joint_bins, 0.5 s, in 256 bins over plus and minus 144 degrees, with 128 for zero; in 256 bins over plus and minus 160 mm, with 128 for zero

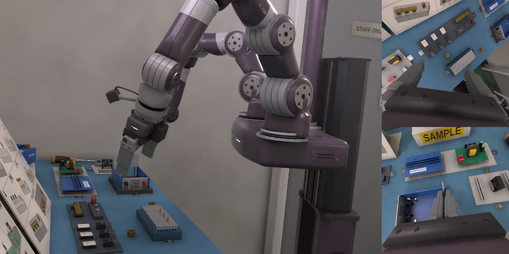R joints 29 27 53 86 121 36 16, 502 -300 100, 67 21 -72, 31 -95 1, 6. L joints 32 28 8 113 42 41 87, 420 299 216, 21 -38 -90, -47 -85 25, 94. Torso joints 809. Base. Camera 352 1258 431, -5 -99 -14, -100 4 7

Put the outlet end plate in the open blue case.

128 130 129 126 129 128 127 0 128 128 128 128 128 128 128 255 128 128 128 128
